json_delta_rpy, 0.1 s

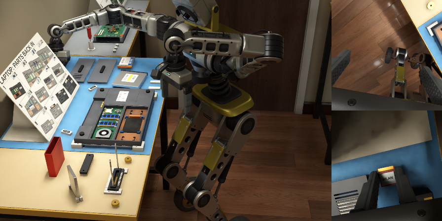R 466 -518 29, 20 22 -96, 74 -68 0, 26. L 381 302 270, 0 0 -100, 0 -100 0, 110. Base. Camera 1093 1319 1054, -46 -70 -55, -82 57 -3

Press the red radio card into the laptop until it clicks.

{"right": {"position": {"x": -11.3, "y": 4.0, "z": 15.6}, "rotation": {"roll": 0.1, "pitch": -0.1, "yaw": 4.0}, "grip": 0.00}}
